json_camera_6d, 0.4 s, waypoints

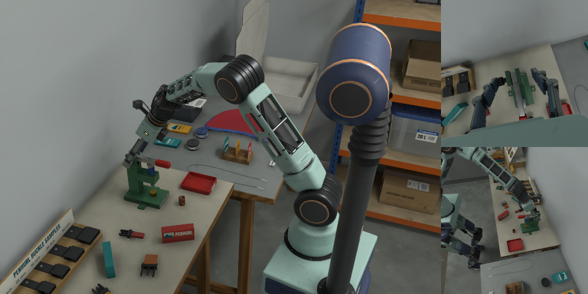R -283 26 1622, -49 61 62, 34 -53 78, 86. Base. Camera 1121, 1 -82 -57
{"arm": {"position": [-0.283, 0.026, 1.622], "rotation": [-0.805, -0.591, -0.047, 0.340, -0.526, 0.780], "gripper": 0.086}, "base": [0.000, 0.000, 0.000]}

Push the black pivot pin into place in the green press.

{"arm": {"position": [-0.281, 0.023, 1.626], "rotation": [-0.805, -0.591, -0.049, 0.340, -0.527, 0.779], "gripper": 0.086}, "base": [0.000, 0.000, 0.000]}
